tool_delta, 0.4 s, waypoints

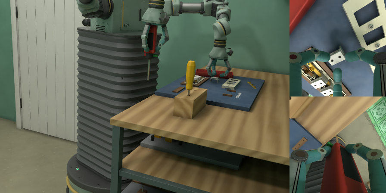R 33 162 1270, -6 100 0, -99 -6 8, 37, tips 0 -23 144, 25 12 146, -27 11 146. L 382 332 1630, 0 100 0, 91 0 -42, 34, tips 0 25 132, 21 -12 133, -22 -13 133. Base. Camera 1180, 2 27 96, 100 -6 0

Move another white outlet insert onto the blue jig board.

R500500499500500500486t500524487i464483476m539482475 L454417487501500499499t500499499i500500500m500500500
